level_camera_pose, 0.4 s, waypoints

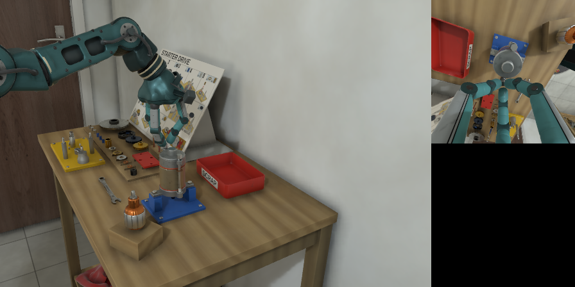R -110 332 810, 3 100 4, -96 4 -29, 7, tips 0 -12 152, 10 6 152, -9 5 151. Base. Camera 494, 1 39 92, 100 -2 0
R472583453503600504404504471007t500500500i500500500m500500500 B500500500

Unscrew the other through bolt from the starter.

R473583453505600505420501560014t500497501i502502501m497502501
